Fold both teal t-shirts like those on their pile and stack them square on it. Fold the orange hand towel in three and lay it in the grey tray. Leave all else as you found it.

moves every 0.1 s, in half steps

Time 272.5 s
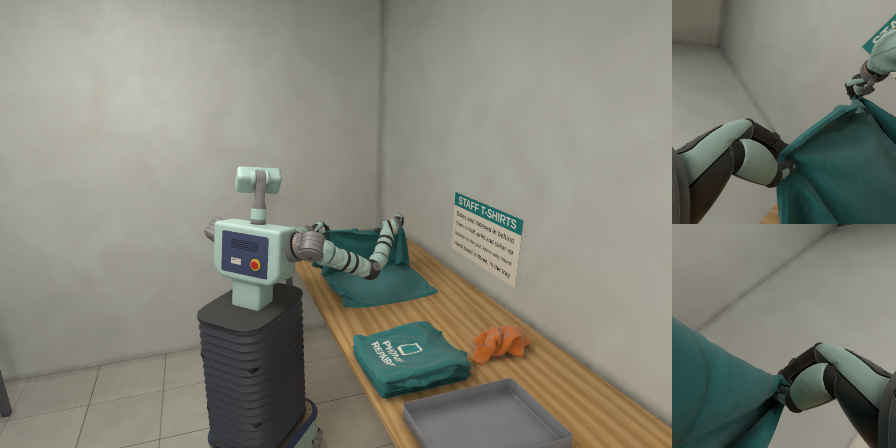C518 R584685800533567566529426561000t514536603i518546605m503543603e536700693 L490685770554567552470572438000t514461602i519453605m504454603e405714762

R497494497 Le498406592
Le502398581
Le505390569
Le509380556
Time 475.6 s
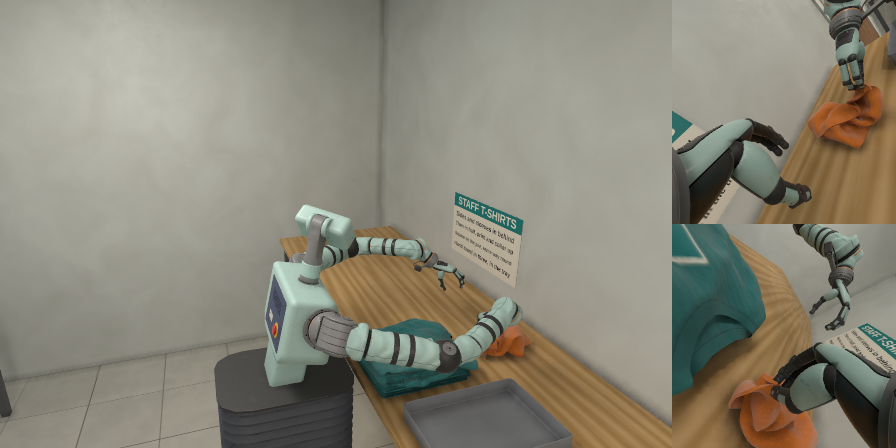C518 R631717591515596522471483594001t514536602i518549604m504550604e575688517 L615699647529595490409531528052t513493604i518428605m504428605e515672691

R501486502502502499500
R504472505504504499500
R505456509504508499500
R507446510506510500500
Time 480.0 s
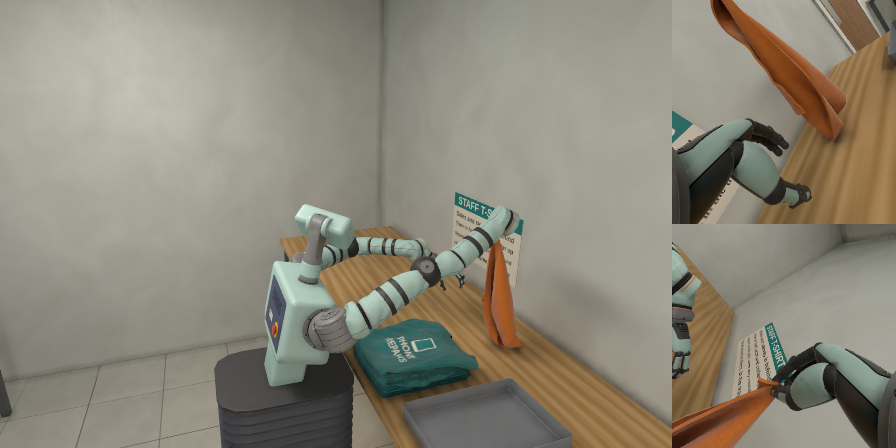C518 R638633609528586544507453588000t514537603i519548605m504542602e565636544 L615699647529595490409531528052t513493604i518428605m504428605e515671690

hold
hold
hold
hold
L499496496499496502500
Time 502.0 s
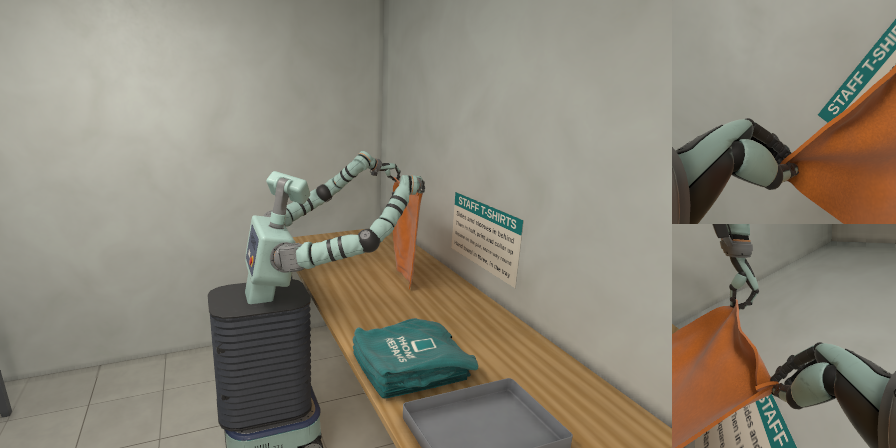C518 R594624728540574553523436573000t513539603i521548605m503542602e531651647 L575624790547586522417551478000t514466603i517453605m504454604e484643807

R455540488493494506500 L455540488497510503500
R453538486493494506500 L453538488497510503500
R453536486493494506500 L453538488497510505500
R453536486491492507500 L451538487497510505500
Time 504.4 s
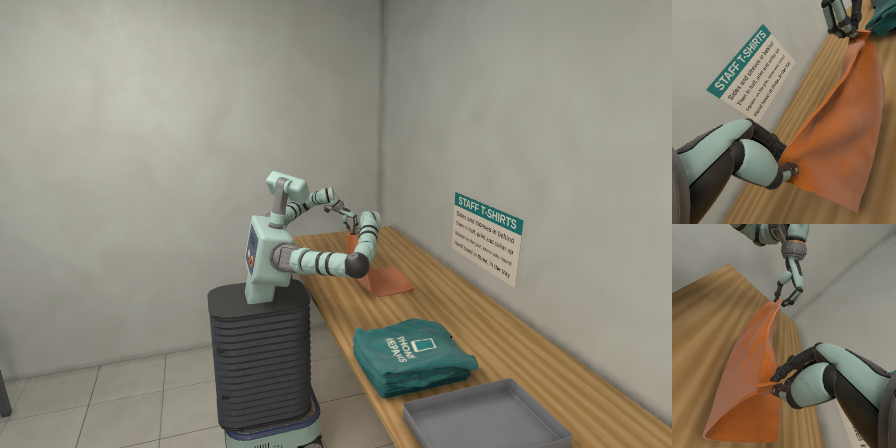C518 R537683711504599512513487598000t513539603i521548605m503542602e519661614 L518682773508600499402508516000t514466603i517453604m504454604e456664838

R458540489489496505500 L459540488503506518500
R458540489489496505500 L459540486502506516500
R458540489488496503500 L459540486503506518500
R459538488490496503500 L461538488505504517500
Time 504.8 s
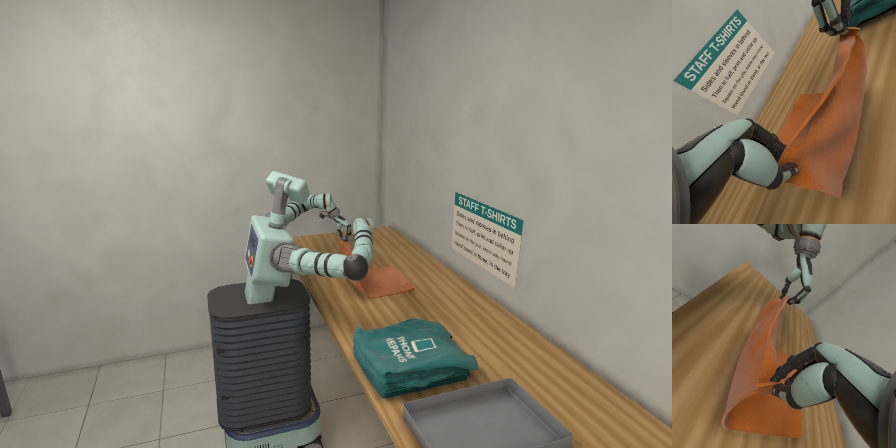C518 R528692708501600504510496599000t513539603i521548605m503542602e517662612 L509692770495600501402495521000t514466603i517453604m504454604e454665839

R468528490492498502500 L468530490504502513500e508512498
R478518494 L479518493502502508500
R487508497498498501500 L489506497501502504500
hold
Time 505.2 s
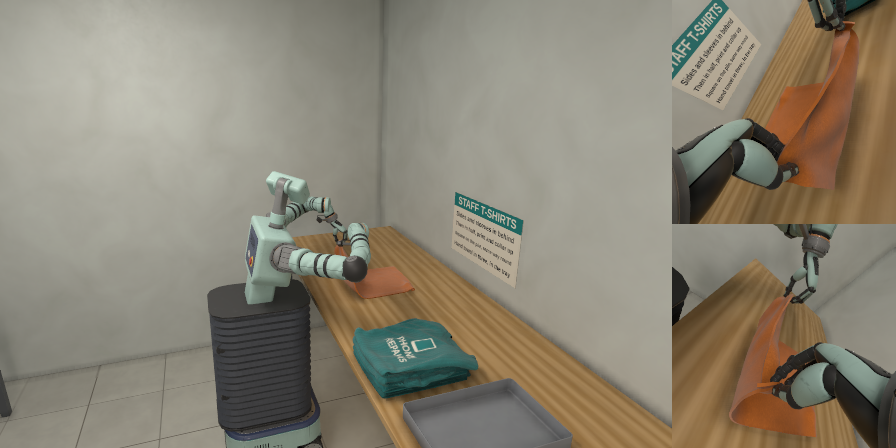C518 R523697707500600500509500600000t513539603i521548605m503542602e517663611 L504697769488599503403488522000t514466603i517453604m504454604e455667839

hold
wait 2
R500496500
R502496501 L500498500
L502498499
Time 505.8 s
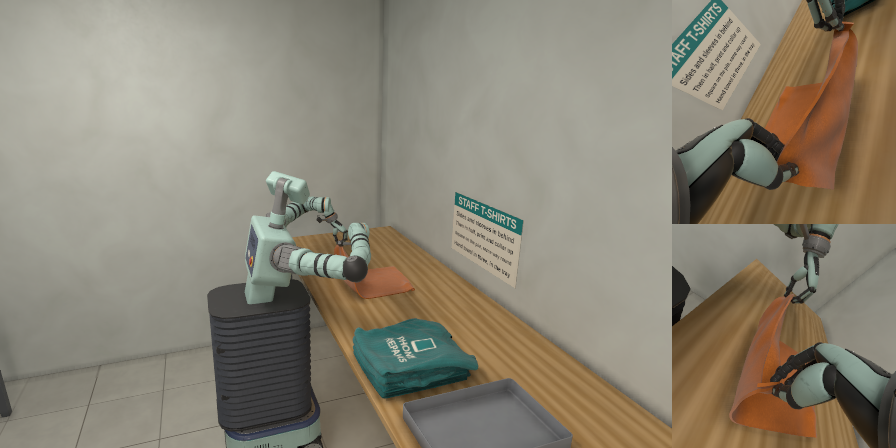C518 R524697707500600500509500600000t513539603i521548605m503542602e517663611 L505697769488599503403488522000t514466603i517453604m504454604e455667839

hold
hold
hold
R504504501501502502500 L505502503501498502500
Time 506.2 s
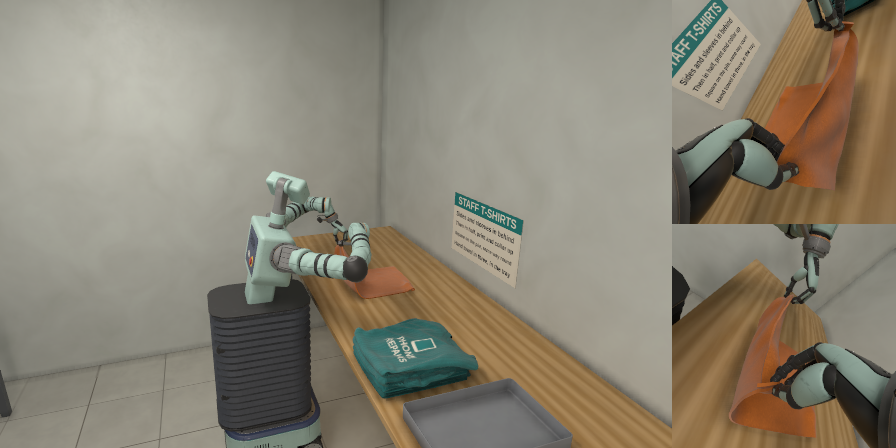C518 R524697707500600500509500600000t513539603i521548605m503542602e517663611 L505697769488599503403488522000t514466603i517453604m504454604e455667839

R514512505 L514510505502494506500
R522520506499502504500 L522520506500490508500
R527524507500504506500 L529526508500488508500
R527528509502504506500 L532528510500488508500
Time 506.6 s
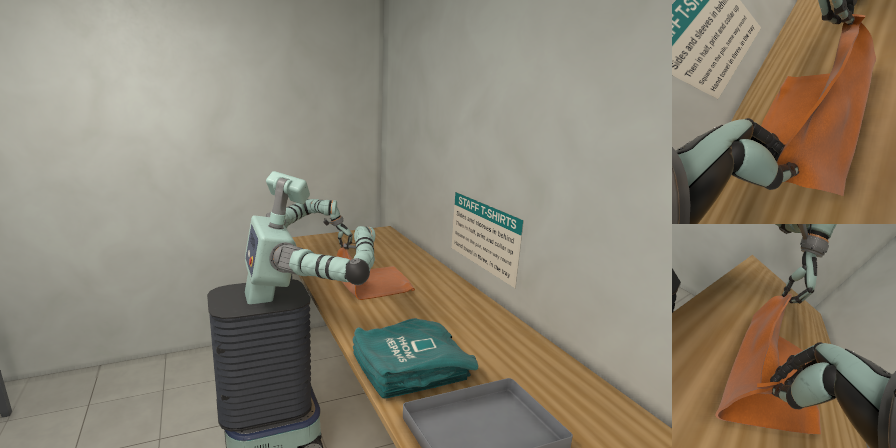C518 R529703708496600500511500599000t513539603i521548605m503542602e519666613 L511703771481598502403481515000t514466603i517453604m504454604e459669837

R527530509501504504500 L529530508502488508500
R525530508501506504500 L527532507502490508500
R525532508501506504500 L527530507502490506500
R525534508501506502500 L527532507502490506500
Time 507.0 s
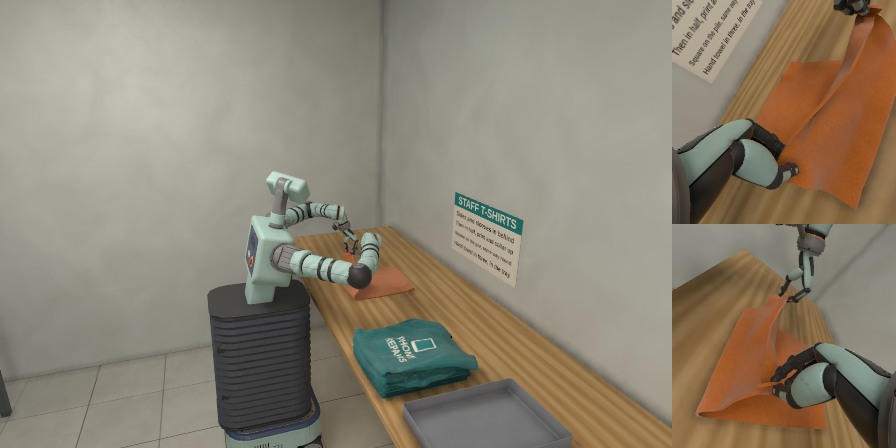C518 R536711710492600501515500599000t513539603i521548605m503542602e521672615 L517710773475597502403475506000t514466603i517453604m504454604e463673835

R522534506501506502500 L525534508499490504500
R522534506501506502500 L523534508499492504500
R521536507501506502500 L523534508501492504500
R519536507501504502500 L521536507501492504500
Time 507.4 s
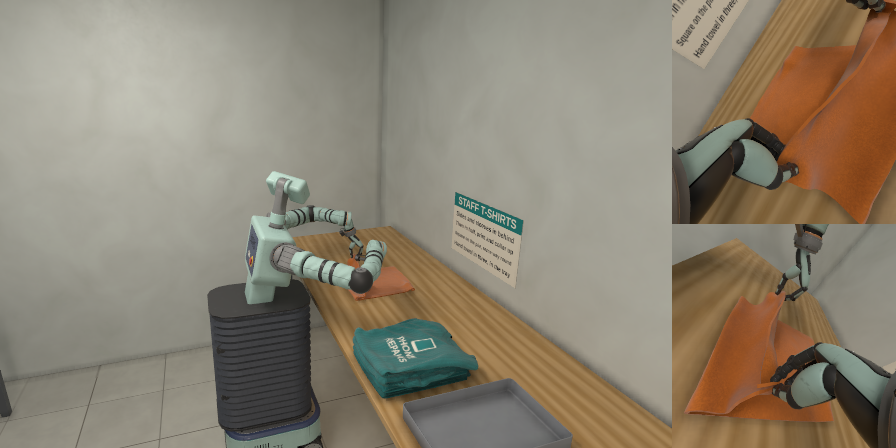C518 R541719712490599502519500598000t513539603i521548605m503542602e522677618 L523719775471596500404471500000t514466603i517453604m504454604e466678833

R518536505501504502500 L518536505501492504500
R518538505501504502500 L518536505501492504500e511534487
R516540506501502502500 L518536505499492502500
R514540505501502502500 L516536506499494502500
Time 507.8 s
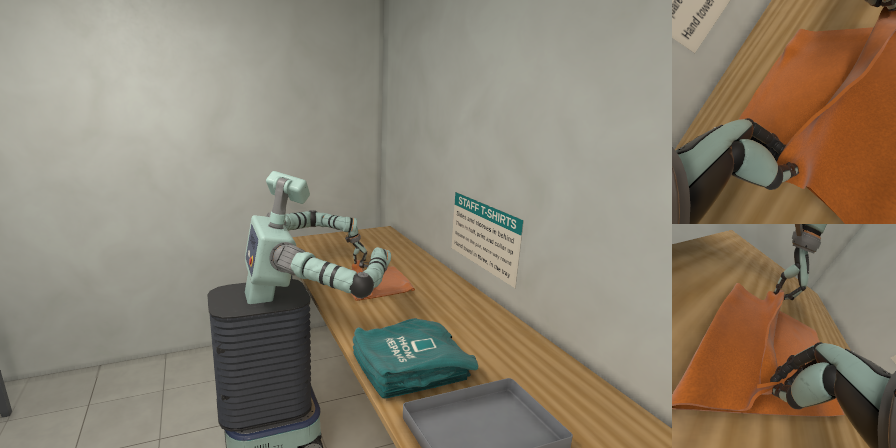C518 R545729714487599502521500598000t513539603i521548605m503542602e523683620 L527728776467594497406467495000t514466603i517453604m504454604e468684830

R512536505502502501500 L514536505501494502500
R509526504502502499500 L509528504501496502500
R504518501500502500500 L505516503
R500508500 L500504500500498500500
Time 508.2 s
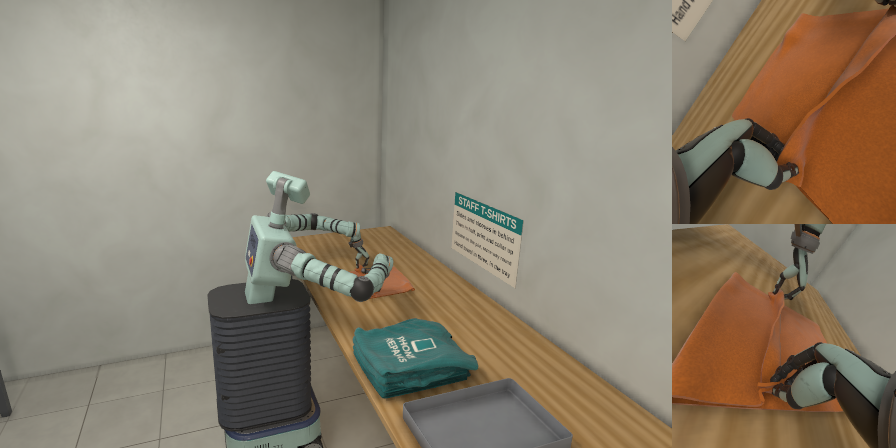C518 R547735714486599503522500597000t513539602i521548605m503542602e523687622 L530734777466594497406465492000t514466603i517453604m504454604e469688829

L498498499
hold
hold
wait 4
R496486499 L496488499501502498500
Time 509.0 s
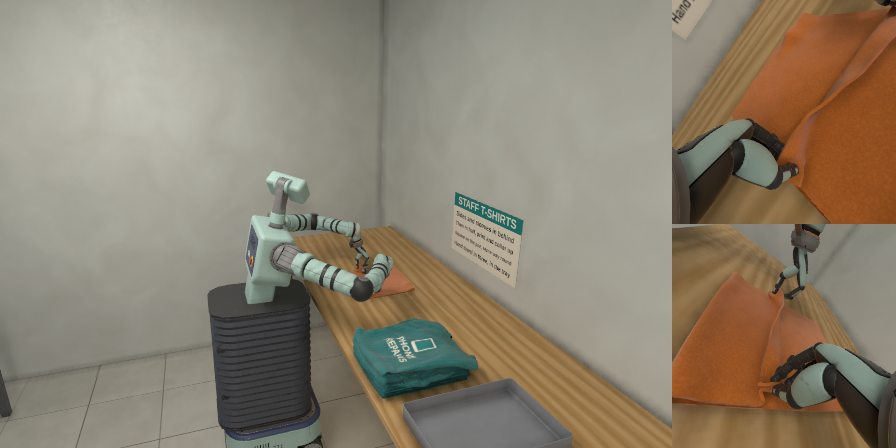C518 R547735714486599503523500597000t513539602i521548605m503542602e523687622 L529733777466594497406466492000t514466603i517453604m504454604e469688829

R493474498499498498500 L491476498501504498500
R486460495 L484464496499506496500
R479452493499498498500 L479454493500508494500
R478448494499496496500 L477452492501508496500
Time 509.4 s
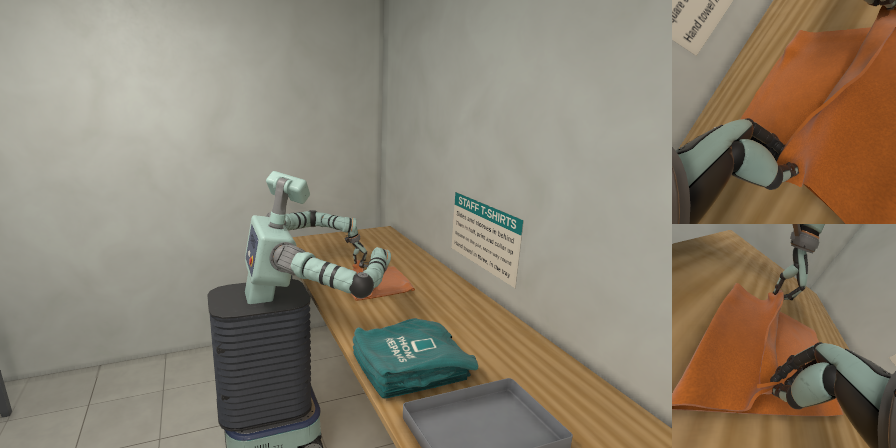C518 R545727713488599503521500598000t513539602i521548605m503542602e523683620 L527727776469595499405469496000t514466603i517453604m504454604e468684830

R476450494499494496500 L475452492501510496500
R475452492499496496500 L473454493500510494500
R473454491499494496500 L471454492498510494500
R469454492499494496500 L468454490499510496500
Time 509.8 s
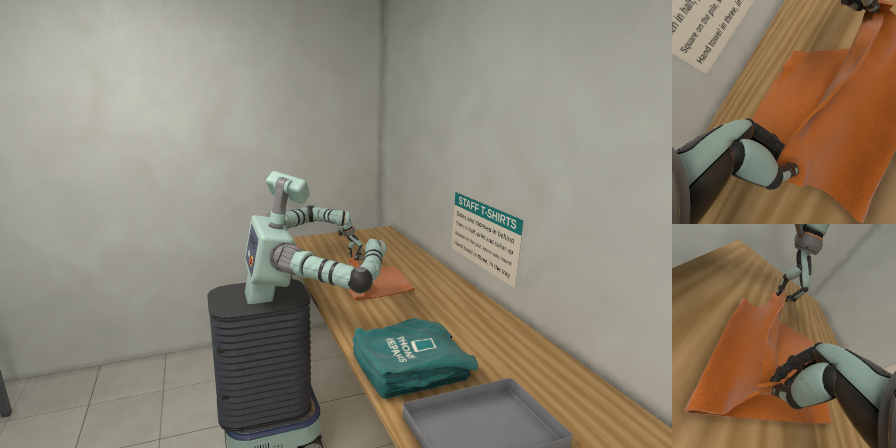C518 R539716711492600501517500599000t513539602i521548605m503542602e522676617 L521716774474597501404474504000t514466603i517453604m504454604e465678833

R466456491499494496500 L464458491501510496500
R464460489499492496500 L462460490500512494500
R461464488501492496500 L459464486498514494500
R458468489501494496500 L455470488498514494500
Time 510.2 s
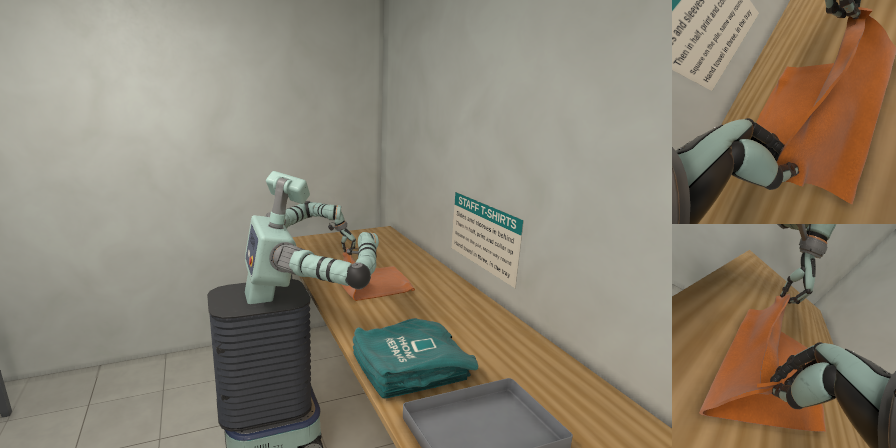C518 R531708709496600501512499599000t513539602i521548605m503542602e520671614 L512708771479598503403479513000t514466603i517453604m504454604e461672836

R455474488498494494500 L455474488498514492500e478496512
R464482489 L464482489498510494500e486502508
R478490494499498498500 L478490494499506498500
R493502498501498502500 L493502498501502502500
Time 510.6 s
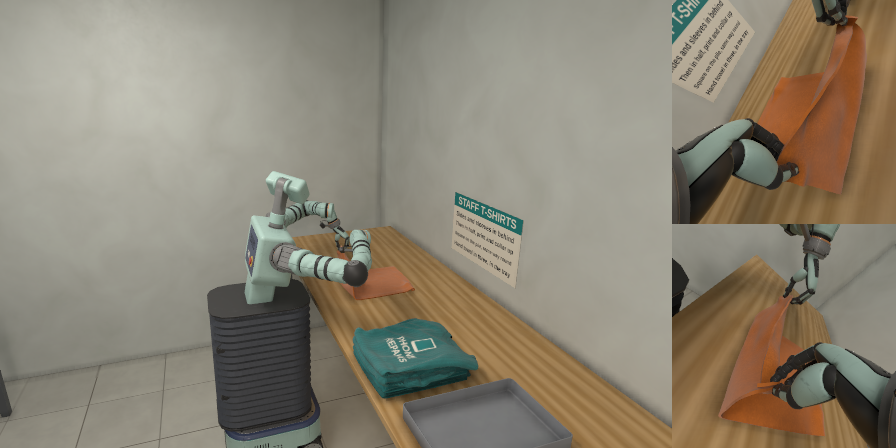C518 R525705707499600501509500600000t513539602i521548605m503542602e518667611 L506705770483599504403483520000t514466603i517453604m504454604e457671838

R504514501 L506514500499498504500
R514526505500500506500 L516524504500492508500
R518534505500502508500 L521532507503490510500
R521536507500504508500 L523534508503490510500
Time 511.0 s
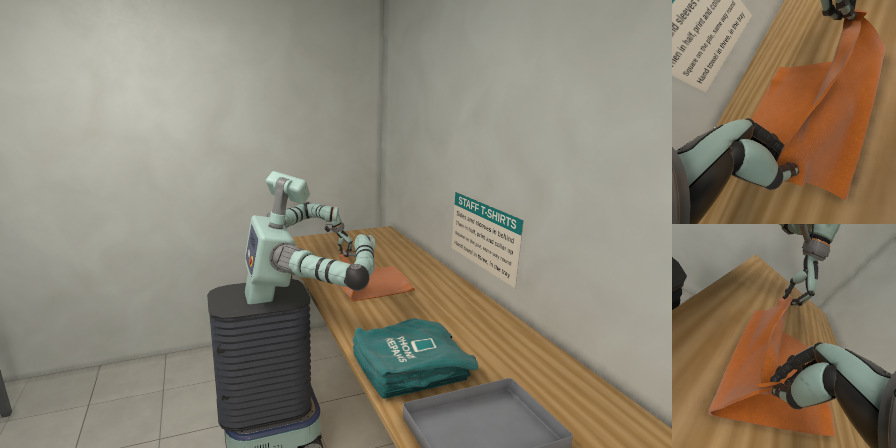C518 R528712708493600501510500599000t513539602i521548605m503542602e519671612 L510712771477597504404476514000t514466603i517453604m504454604e460674837

R521534507500506506500 L524534506501488510500
R520534505502506506500 L525534508501488510500
R520534505502506506500 L523534508503488510500
R521534507502504506500 L522534506502488508500
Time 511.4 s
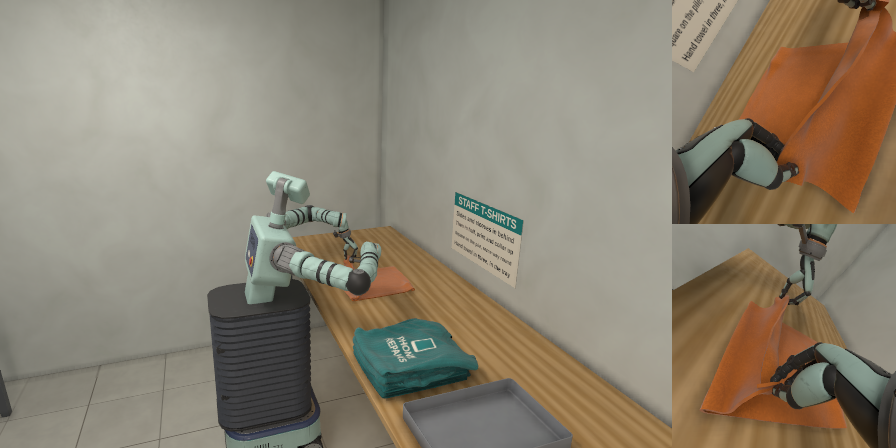C518 R533720710488599502514500599000t513539602i521548605m503542602e520677614 L516720772468595502405468505000t514466603i517453604m504454604e464678834

R522534506501504504500 L525532508500488508500
R523534508501506504500 L525532508500488508500
R523534508501506504500 L525532508500488506500
R521534507 L523532508499490504500
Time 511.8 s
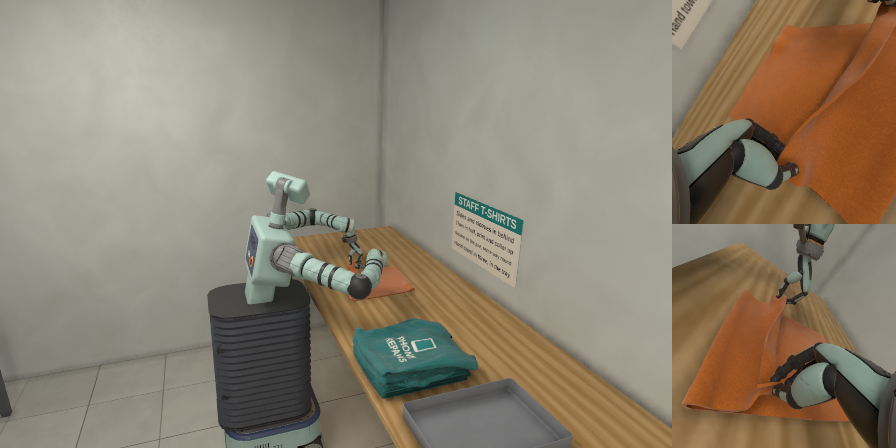C518 R539729711484599503518500598000t513539602i521548605m503542602e521683617 L521728774462592499408462497000t514466603i517453604m504454604e467682831

R520532505501502502500 L521530509499490504500
R516524506 L517522508501492504500
R509514504500502500500 L512512505501496502500
R502504501 L504504501
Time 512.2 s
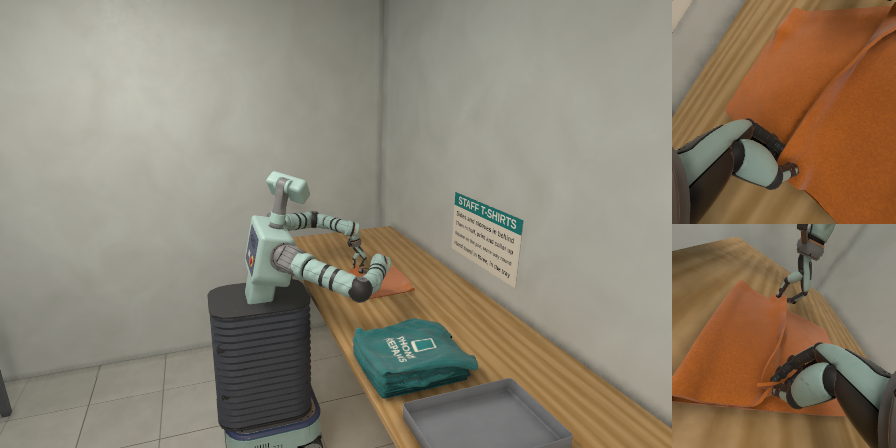C518 R542734713483598503519500598000t513539602i521548605m503542602e522687619 L525733775459591496409459492000t514466603i517453604m504454604e469685829

hold
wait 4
R498498501
Rt502514494i496487495m501500500 Lt501483493i500511496m500504498
R498498501502502499500t501504498i496493497m500503501 L498498499501498498500t500493497i500505498m500500499
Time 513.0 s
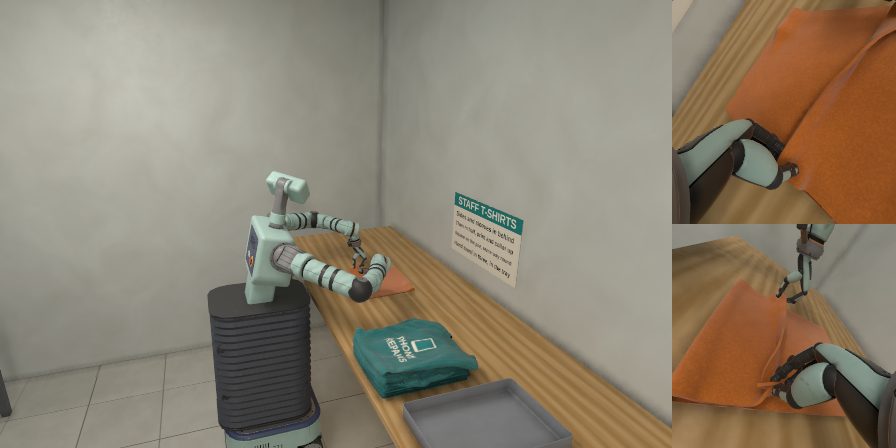C518 R542734713483598503519500598000t513539603i521548605m504542602e522687619 L525733775460591497409459492000t514466603i517453604m504454604e469685829

Rt500489502i497504500m500511503 L502500499501498496500t499507501i500494501m500493501e499514498
R498496499500500500500t501491502i498501500m500506502 L505500503500500492500t499506501i500496501m500496501
R498492499t502484502i498507500m500511502 L509502504501500487500t499512501i500490501m500491501
R498490501t502490501i499502500m500506502 L514502505502500483500t499506500i500496500m500497500
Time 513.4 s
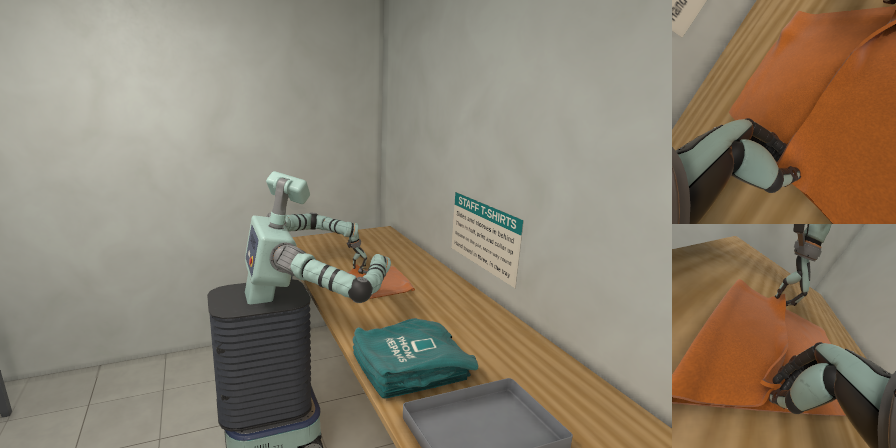C518 R542734713483598504519499598005t512532604i518551606m504548604e522687619 L526734776464593497407464492009t513471604i517449605m504449605e468687829

R498488501t501488500i499507499m500511501 L516500506503500481500t500508500i500493500m500493500
R498486501t500498500i499502500m500507501 L519500507502500479500t500502500i500499500m500499500
R498484499t500495500i499508499m500511500 L523500508502500477500t500505500i500495500m500495500
R498484499t500496500i499508499m500511500 L523500508502500477500t500502500i500498500m500498500
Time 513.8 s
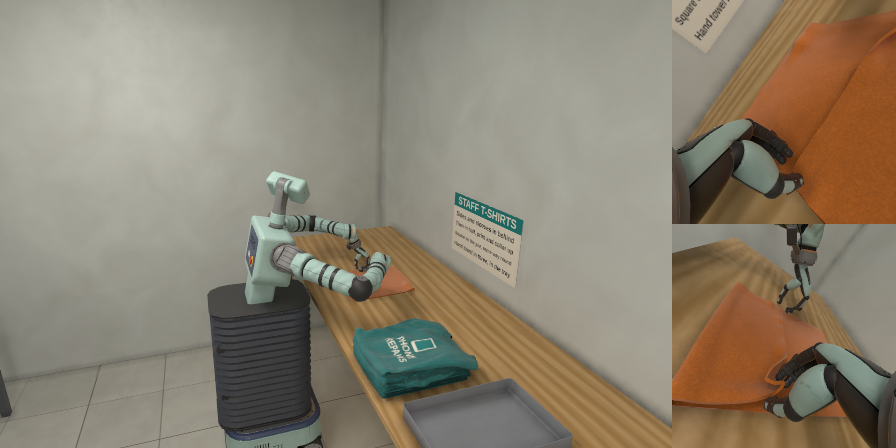C518 R542731712483598504519500598025t513521605i517559605m503559605e522685619 L532735778481598499402481491023t513479604i517443606m504443605e466691830

R498484501i500507499 L523496508502500479500t500504500i500496500m500496500
R498486501 L523492508501500481500m500497500
R498488501 L521486507500500485500
R498490501m500500499 L516482504501500489500
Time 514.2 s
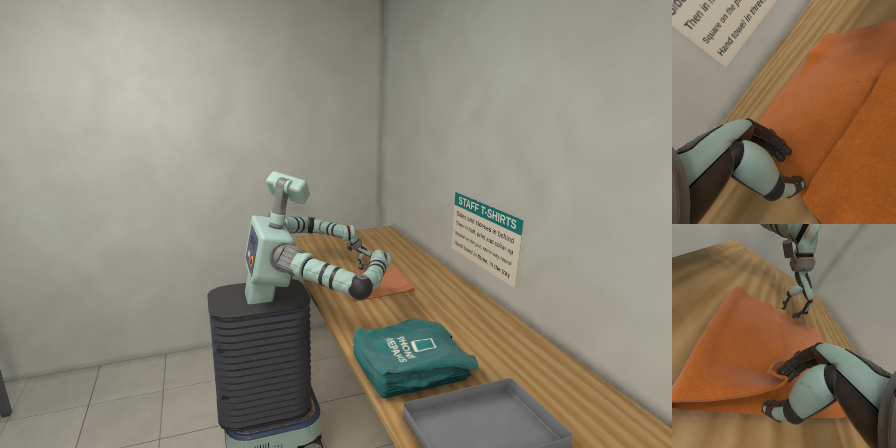C518 R542729713483598504519500598036t513518605i517566604m503568605e522684619 L538733780494600500401494491030t512482604i517439606m504439605e464693831

Ri500499501m500498500 L507486502
Ri500498501m500497500
Ri500497501m500496500
Ri501497500m500496500 L498496499
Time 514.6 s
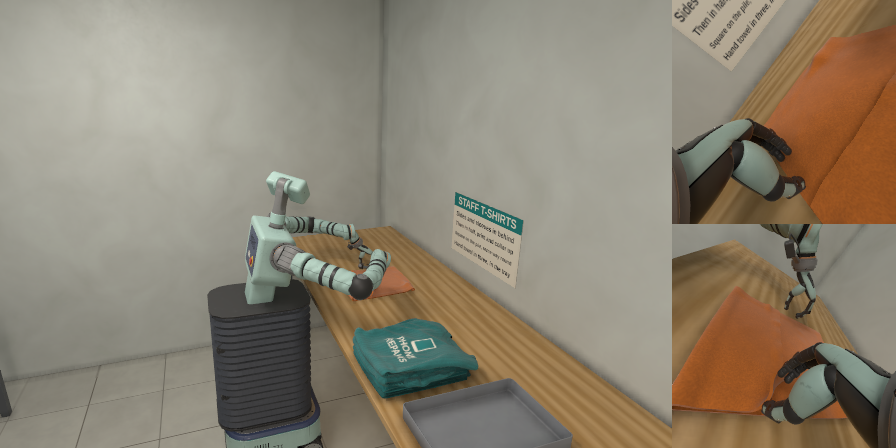C518 R542728713483598504519500598035t513517605i517564605m503565605e522684619 L539732780497600500400497491031t512482604i517439606m504438605e464693831

Rm500497500
Rm500498500
Ri500499500
Rm500499500 B498501500
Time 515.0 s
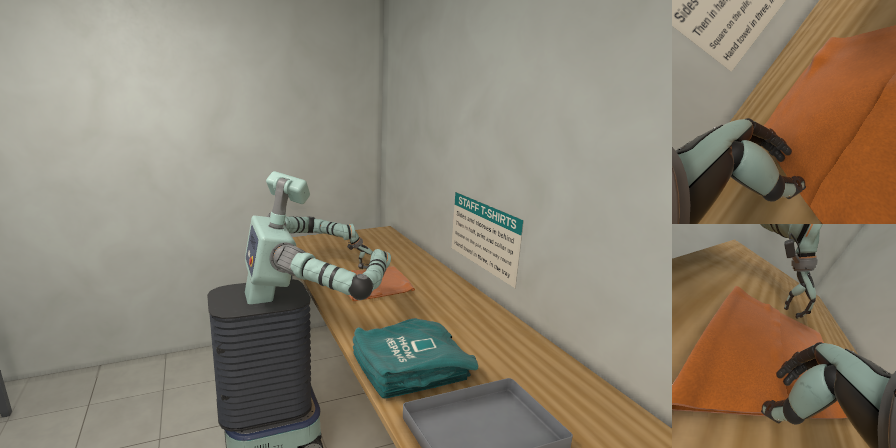C518 R542728713483598504519500598032t513517605i518562605m503562605e522684619 L539732780497600500400497491031t512482604i517439606m504438605e464693831

B488504500
B476507500
B469508501
R487490499 B473507501
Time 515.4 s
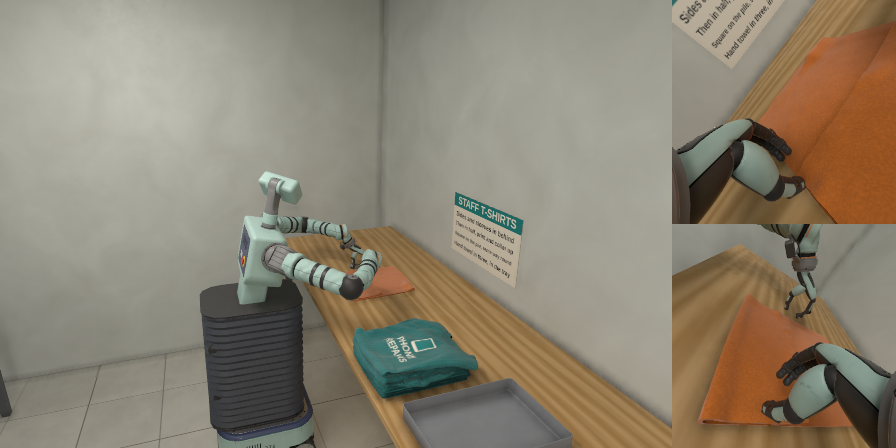C518 R530728712483599504519499598032t513517605i518561605m503561605e513684618 L528731780497600500400497491031t512482604i517439606m504438605e455692831

L498498501 B486503500
hold
L518510499501500502500
hold
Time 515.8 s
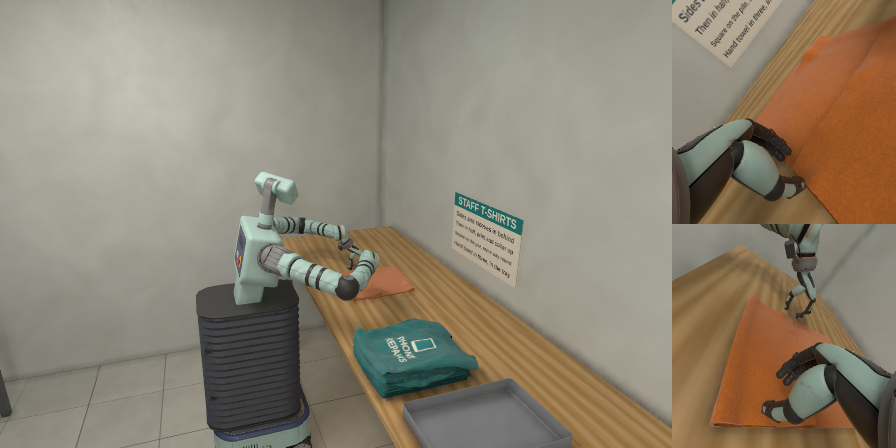C518 R530729712483598504519500598032t513517605i518561605m503561605e510684619 L527733779496600500400496491031t512482604i517439606m504438605e452693830

hold
hold
hold
hold
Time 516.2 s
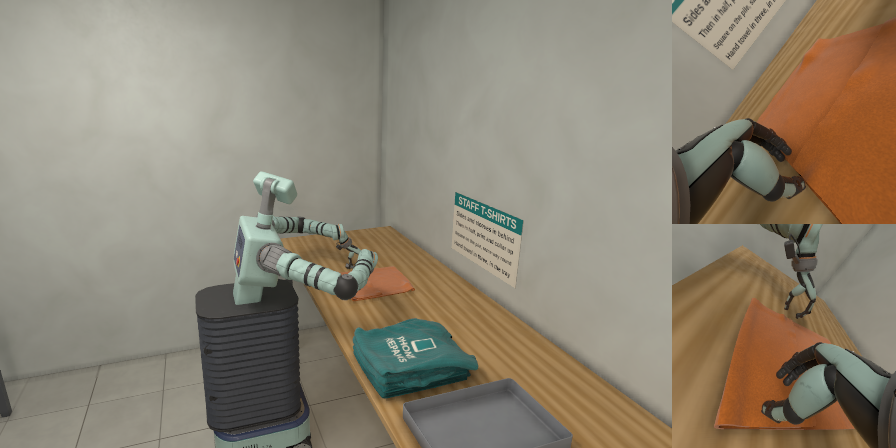C518 R529728712483599504519499598032t513517605i518561605m503561605e509684618 L526732779497600500400497491031t512482604i517439606m504438605e451693830

hold
hold
R507494504499506498500 L502492501t500501500i500499500
R519490509499514498500t500499500i500501500m500501500 L511490501m500499500
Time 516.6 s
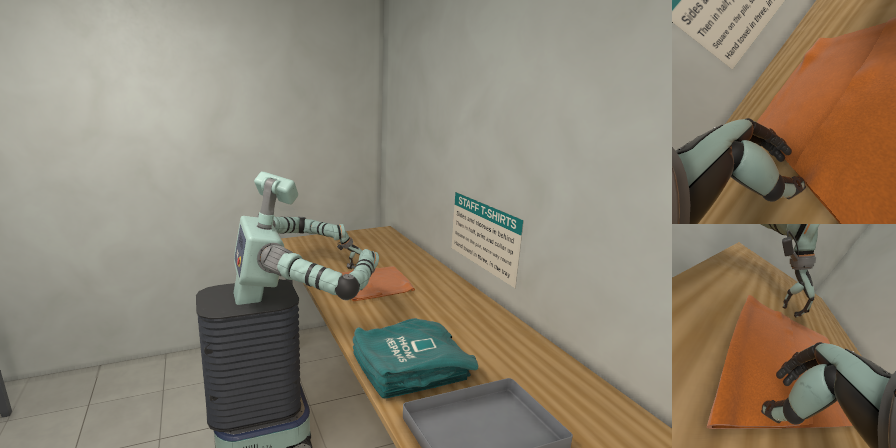C518 R531728713484599504523500597032t513517605i518561605m503561605e510684619 L528731780497600500400497491031t512483604i517439606m504438605e452693830

R532488518499522496500 L522488504500498500500
R544488523496530495500 L531486506t500501500i500499500
R551488525496532495500 L535486507500498500500
R551488525496532495500m500501500 L537488506500496500500t500502500i500498500m500499500
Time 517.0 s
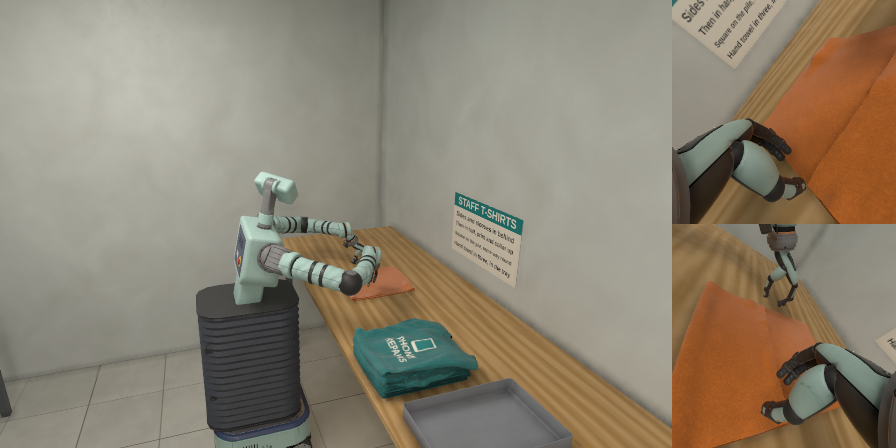C518 R541726718487599505543501590033t513516605i518562605m503562605e513682624 L535729781496600500401496489033t512483604i517438606m504437605e456692827

R553490525496532495500 L537488506499496498500i500499500
R555492526496532495500t500499500i500501500 L537490506i500498500m500498500
R556494528496532495500 L541492507499496498500i500499500m500499500
R556494530496530495500 L544494509t501502500i500498500m500498500
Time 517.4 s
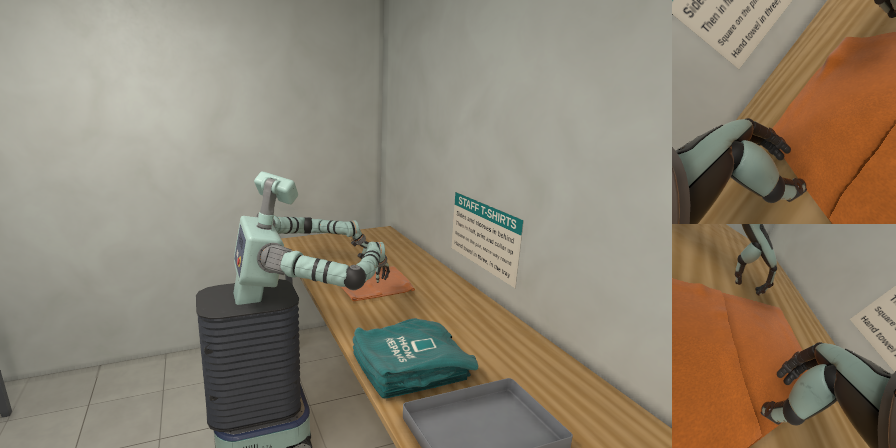C518 R552725723491599505561502579035t513516605i518563605m503563605e517681633 L543728782496600499401496487036t512485604i517436606m504436605e461691823

R556498530495530495500 L546496508500496500500
R558500530495528495500t500499500i500501500m500501500 L546498508500496500500t500502500i500498500m500498500
R558500530495528495500 L546500508502494499500
R558502530495528495500t500499500 L546498508502494499500t500502500i500498500m500498500
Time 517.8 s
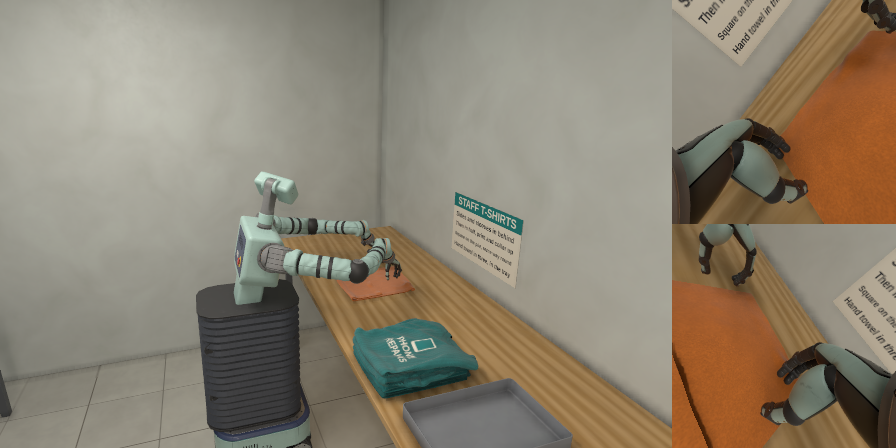C518 R567726731493600502579504562036t513515605i518564605m503564605e520680646 L555729785495600499402495483040t513487604i518434606m504434605e467690817

R556506530493526496500 L548500509500494500500m500499500
R556508530493524496500 L551502511500494500500t500502500m500499500
R557510528495524497500 L550504509499494498500
R555516526497526497500 L548508509501494498500
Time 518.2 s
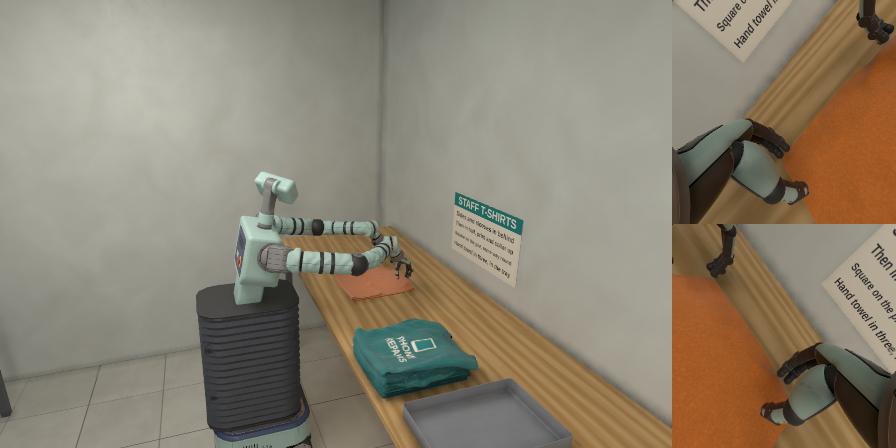C518 R581729738494600498589506546037t513515605i518564605m503564605e521681663 L567730787494600498403494479043t513489604i518433606m504433605e474689807

R546528523499522496500 L544520509
R536540517499518496500 L537532506501496498500
R523536508499512498500 L522532504
R511524503499506498500 L511522501501498498500
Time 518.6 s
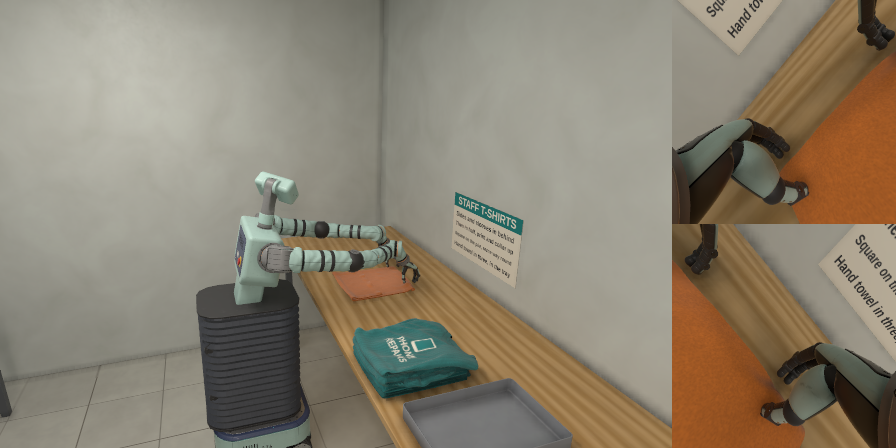C518 R589737741494600498593506535037t513515605i518564605m503564605e517683679 L575737789494600498403494476043t513489604i518433606m504433605e480688796

R500512500 L502510499
hold
hold
R495496497
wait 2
